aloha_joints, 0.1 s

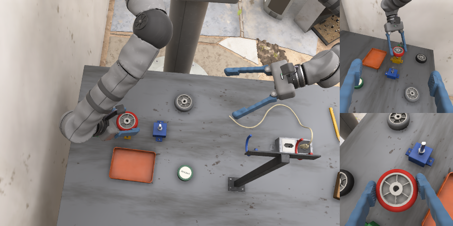R joints 101 -21 132 81 -71 -113 40, 500 -209 84, -36 48 -80, 81 59 0, 72. L joints 58 62 -51 118 -79 61 -59, 475 102 305, 12 -89 -45, -99 -11 -5, 124. Camera 855 -126 1130, -35 5 -93, -2 100 7
[1.018, 1.074, -0.889, 2.068, -1.373, 1.070, -1.024, 1.00, 1.769, -0.361, 2.304, 1.419, -1.232, -1.965, 0.697, 0.58]

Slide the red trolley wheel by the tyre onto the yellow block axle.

[1.018, 1.074, -0.889, 2.068, -1.373, 1.070, -1.024, 1.00, 1.740, -0.358, 2.302, 1.405, -1.224, -1.947, 0.685, 0.50]
